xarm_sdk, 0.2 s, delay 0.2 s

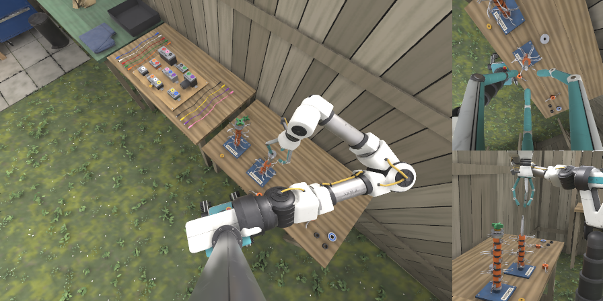R 248 -333 400, 0 0 -100, -54 -84 0, 49, tips 0 -31 200, 26 16 200, -26 15 200. Base. Camera 47 -27 1163, 35 -9 -93, -27 -96 -1
arm.set_servo_cartesian([248.3, -333.3, 400.0, 180.0, 0.1, -32.5])
arm.set_gripper_position(236)
arm.move_thumb(0.0, -31.0, 199.5)
arm.move_index(26.4, 15.7, 199.7)
arm.move_middle(-26.4, 15.3, 199.8)
base.move(0.0, 0.0, 0.0)

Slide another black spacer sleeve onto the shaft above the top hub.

arm.set_servo_cartesian([247.4, -333.5, 400.1, 180.0, 0.0, -32.4])
arm.set_gripper_position(238)
arm.move_thumb(0.0, -31.2, 199.6)
arm.move_index(26.7, 15.9, 199.7)
arm.move_middle(-26.4, 15.2, 200.1)
base.move(-0.7, 11.2, -7.1)
